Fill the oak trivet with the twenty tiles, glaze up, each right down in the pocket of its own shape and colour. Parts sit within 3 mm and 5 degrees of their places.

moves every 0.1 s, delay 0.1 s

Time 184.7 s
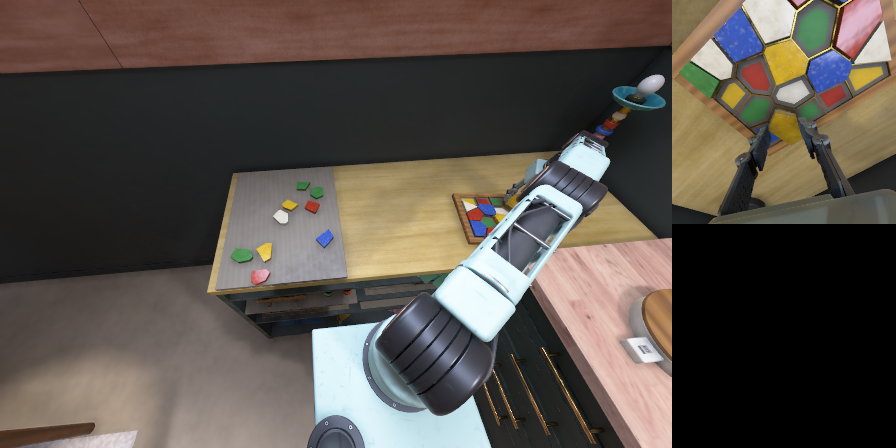C553 R668663399510597523408501539049e598576324 E494554

R500504500500501500500
R500508501
R500509501
R500507500
R500504500
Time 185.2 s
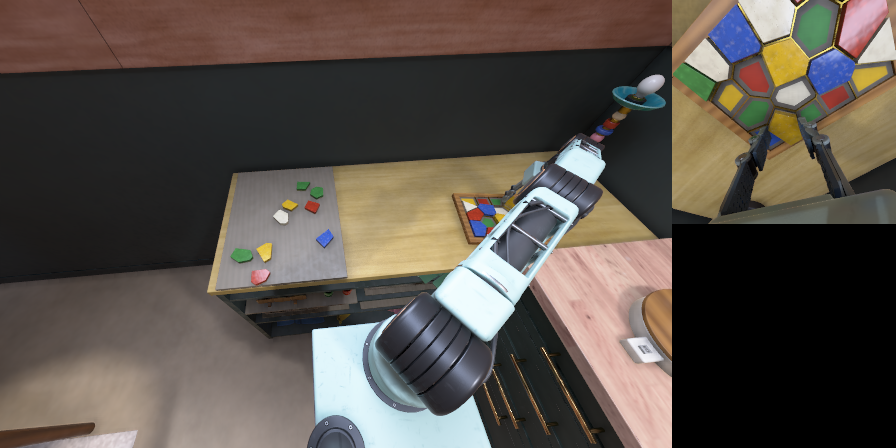C553 R668665399511597523408501540049e598578324 E494554

R500503500
R500502500
hold
hold
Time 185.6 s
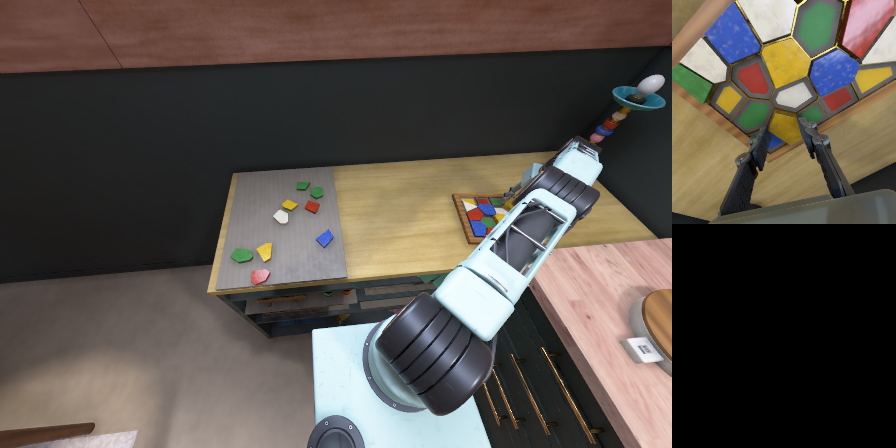C553 R668667399511597523408501540049e598579324 E494554

R500500500500500500510
R500500500500500500507
hold
hold
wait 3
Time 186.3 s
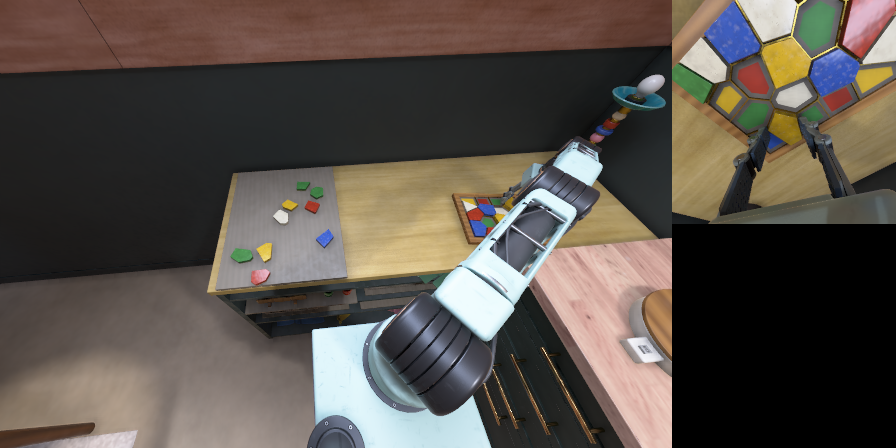C553 R668667399511597523408501540056e598579324 E494554

hold
R500493500
R499487500
R492483500
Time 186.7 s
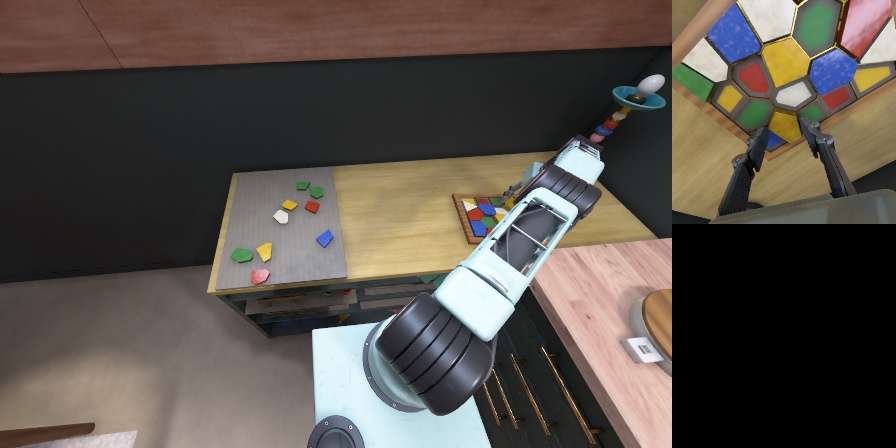C553 R668665399511597523408501540056e598578324 E494554

R483484500499500500500
R469486501
R457490500499499501500
R447493499499499501500
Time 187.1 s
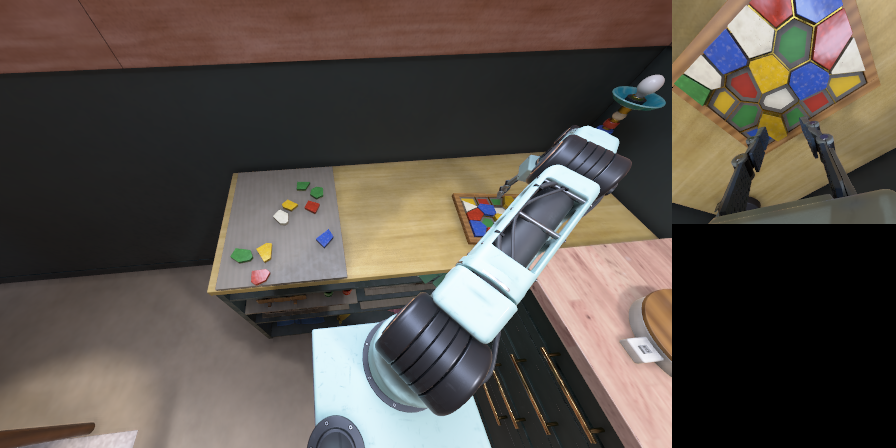C553 R658659399511597522408501540056e595563324 E494554

R441497499498499501500
R438500499
R437501499498500501500
R439501498498499501500
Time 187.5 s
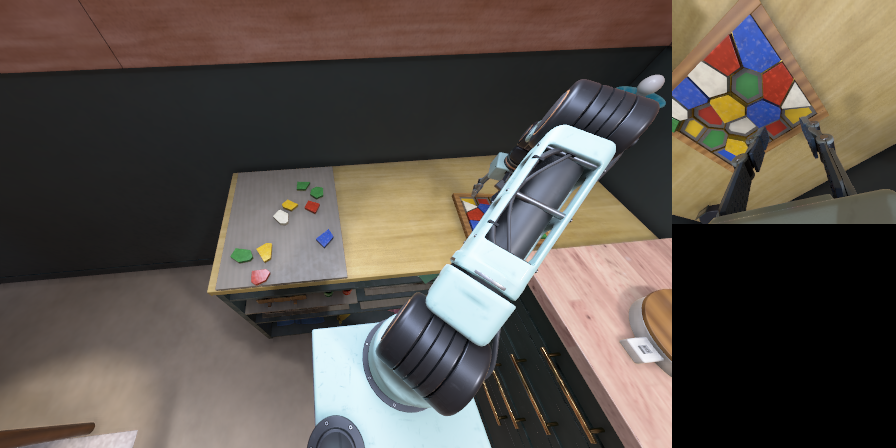C553 R633658399510597521408501539056e583543325 E494554

R439501499497499502500
R437500499
R437500499498499501500
R439500499498499501500
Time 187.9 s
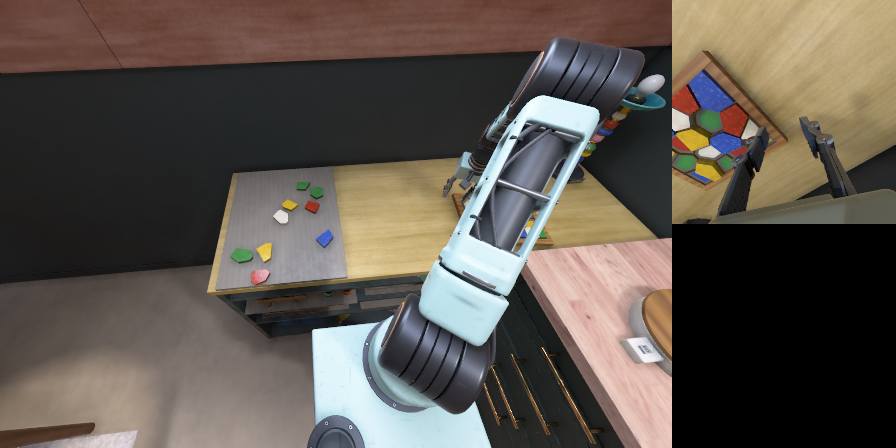C553 R606658399509598519408501538056e569532327 E494554

R439501500
R438501499498499501500
R439500499498499501500e469490502
R439500499498499501500e470492502
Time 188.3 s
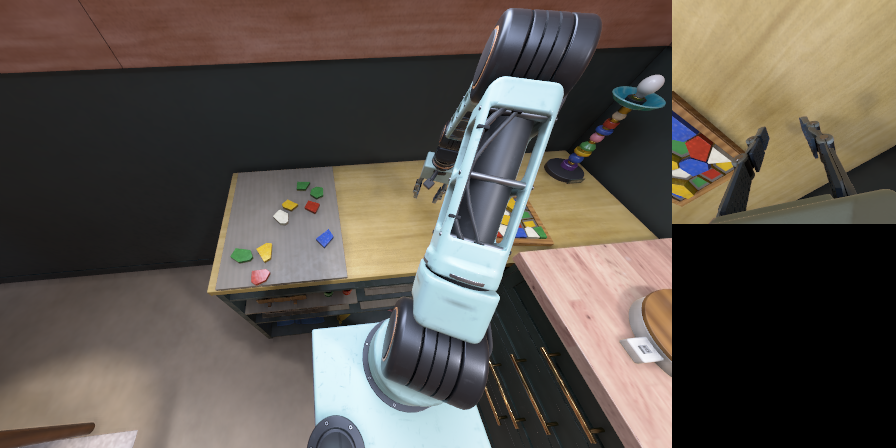C553 R579658398508598517407501537056e554526329 E494554

R439500500
R438500500498499501500
R440500499
R440500499
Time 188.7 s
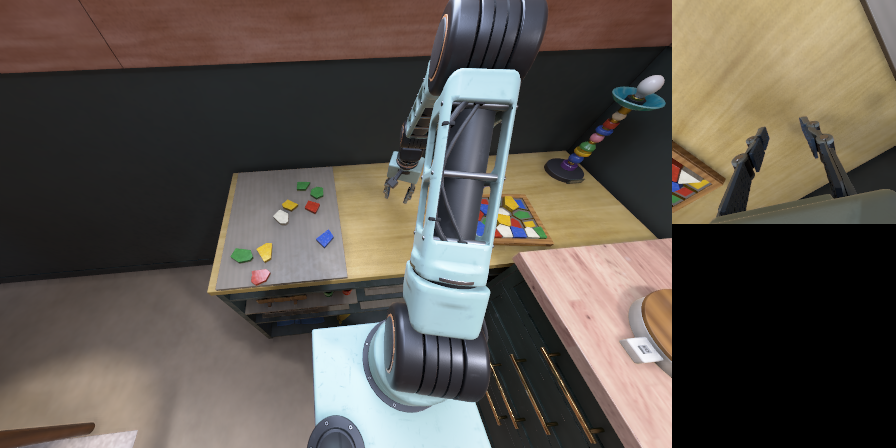C553 R552658398507599515407501536056e539523329 E494554

R439500499499499501500
R439500500498499501500
R438501500498499501500
R439501499498499501500
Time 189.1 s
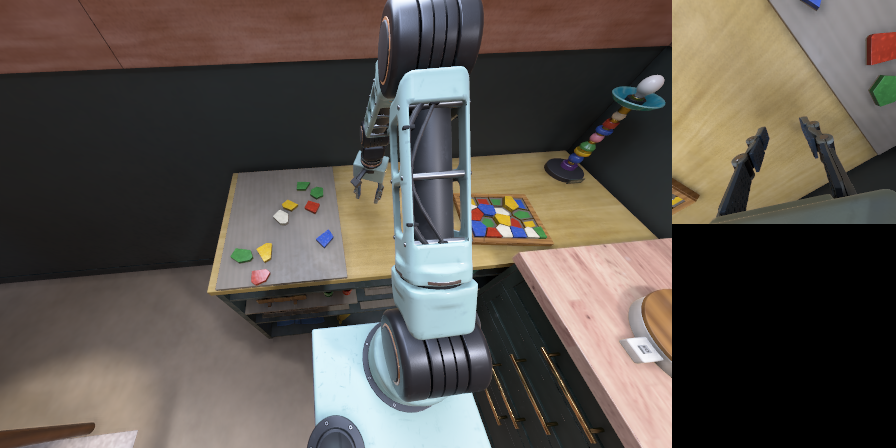C553 R526658398506599514406501535056e524523329 E494554

R438500499
R440499499499499501500
R440500500
R445501500499499501500
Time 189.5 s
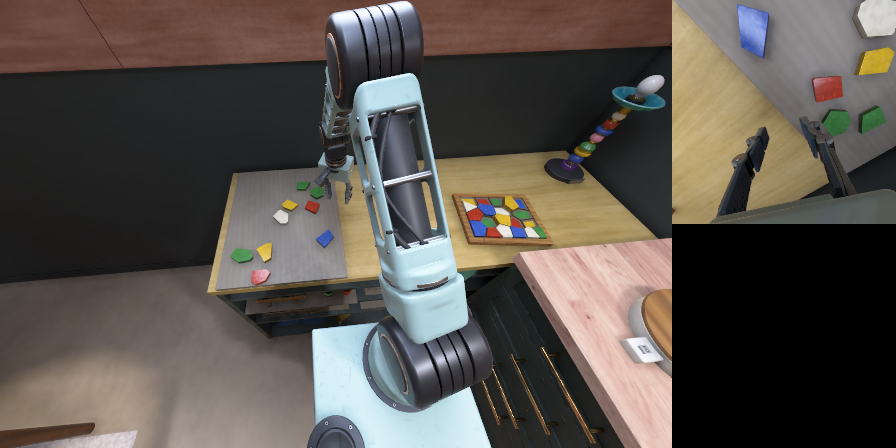C553 R499658398505599512406501534056e510525329 E494554

R452503499
R465505499499500501500
R475507500
R485509500
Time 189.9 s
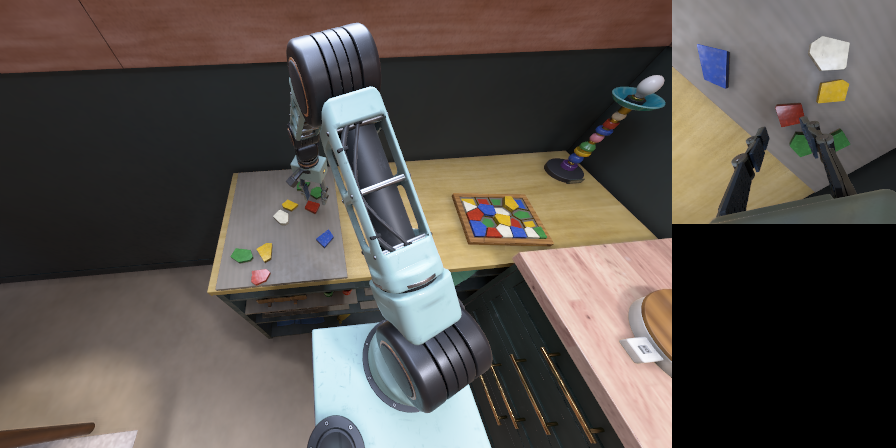C553 R480659398505599510406501533056e499530329 E494554

R493510500
R498509500
R499506501
R500503500
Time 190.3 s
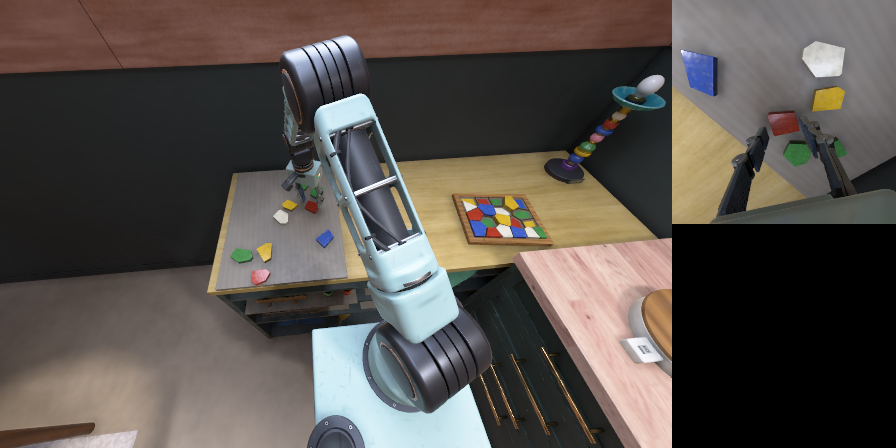C553 R477663398505599510406501533056e496533330 E494554

hold
hold
hold
R500506501500500500505
R500511501
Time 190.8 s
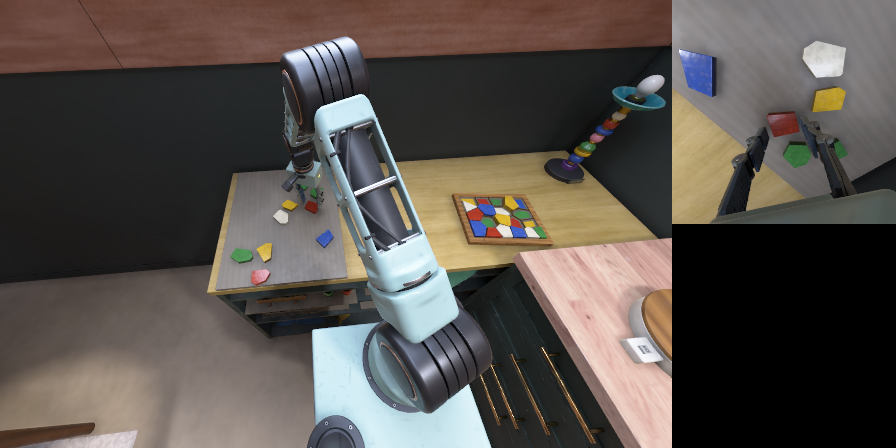C553 R477664398504599511406501533056e496534330 E494554

R500511500
R500508500
hold
hold
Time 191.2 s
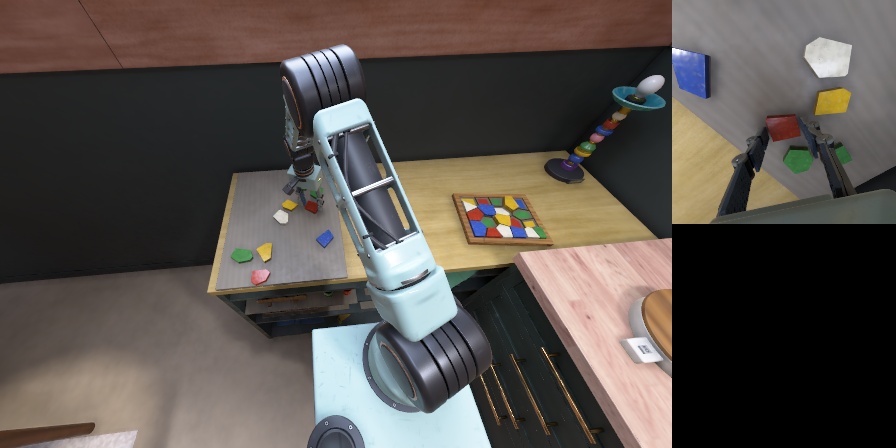C553 R477668398504599511406501533056e495536332 E494554

hold
hold
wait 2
R501500500499499501478
hold
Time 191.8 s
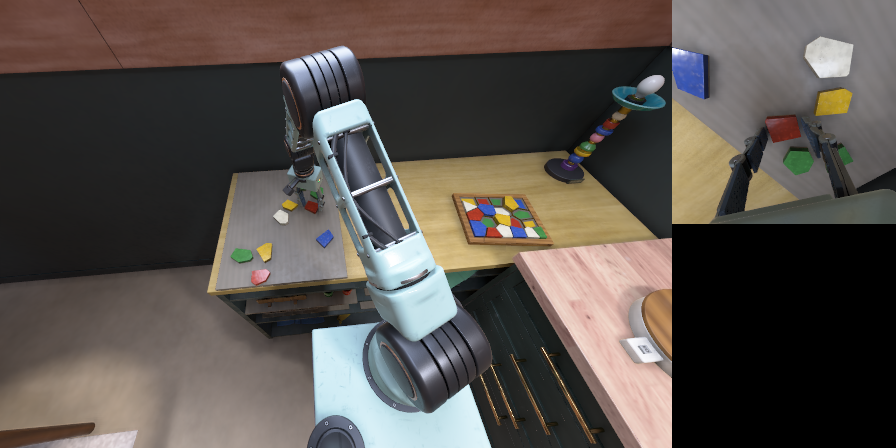C553 R477668398504599511406501533061e495536332 E494554

R501500500500500500500
hold
hold
hold
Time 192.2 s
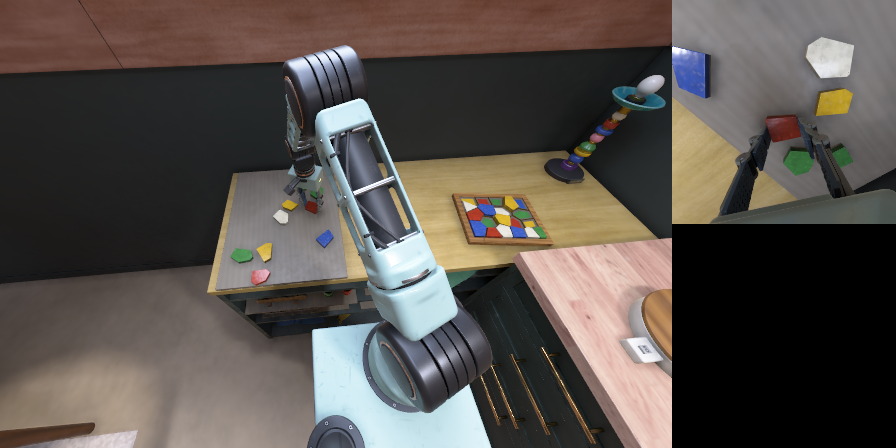C553 R477668398504599510405500533048e496536332 E494554

hold
hold
R500493500
R501486500
R507482500
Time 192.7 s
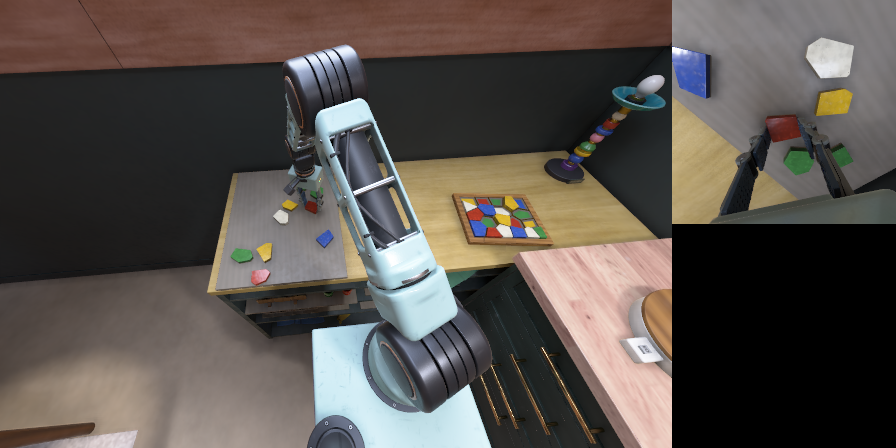C553 R478667398504599510405500533048e496535332 E494554

R517481501500499500500
R531485502500498500500
R543490502500498500500
R553494502499497500500
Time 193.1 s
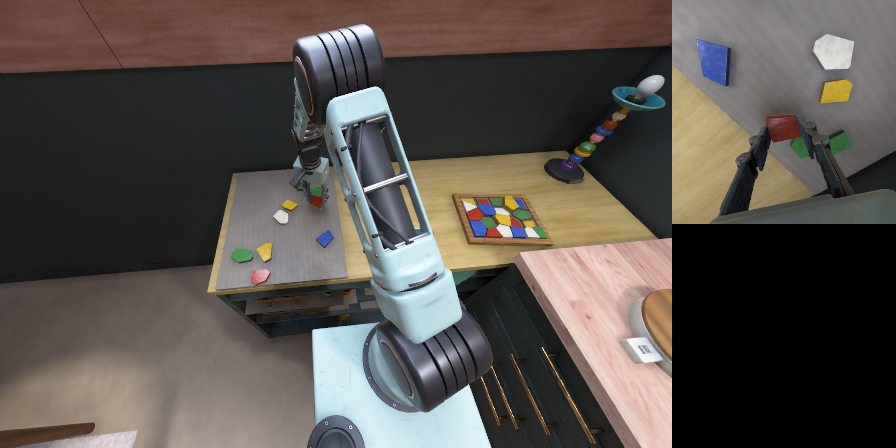C553 R485660398504599510405500531048e502530330 E494554

R559496502499497500500
R562498503500497500500
R562500503500496499500
R561500503500496499500
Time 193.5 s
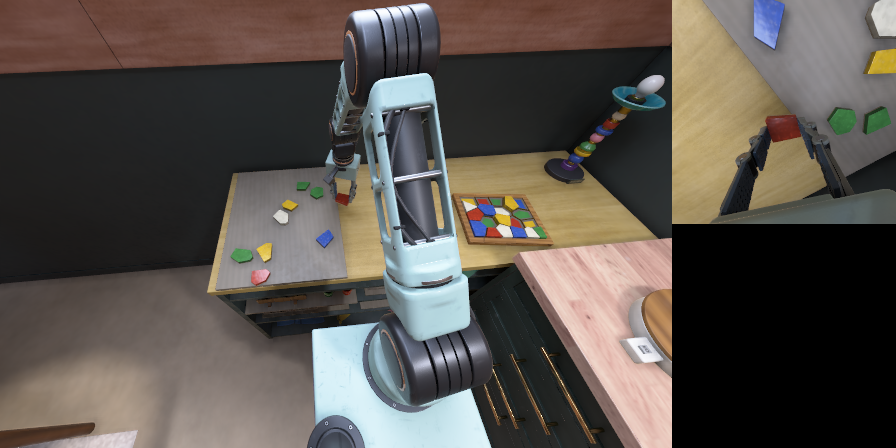C553 R510658399503599510404500527048e516526331 E494554

R561500503500497500500
R563500503500497500500
R562500503500497500500
R561499503500496499500
